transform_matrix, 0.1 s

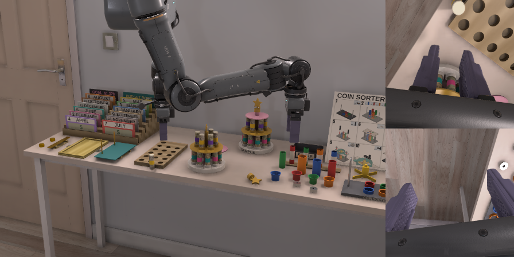R 483 -87 287, 0 0 -100, 0 100 0, 94. L 14 252 145, 0 1 -100, -17 99 1, 29. Base. Camera 309 -1626 824, -9 94 -32, 100 9 -1
right matrix: -1.000 0.000 -0.001 0.483 0.000 1.000 0.000 -0.087 0.001 0.000 -1.000 0.287; gripper: 0.094
left matrix: -0.985 -0.172 -0.004 0.014 -0.172 0.985 0.005 0.252 0.003 0.006 -1.000 0.145; gripper: 0.029
base: 0.000 0.000 0.000

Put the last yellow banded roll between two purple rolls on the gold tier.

right matrix: -1.000 0.000 0.000 0.483 0.000 1.000 0.000 -0.087 0.000 0.000 -1.000 0.287
left matrix: -0.995 -0.103 0.001 -0.017 -0.103 0.995 0.001 0.250 -0.001 0.000 -1.000 0.116
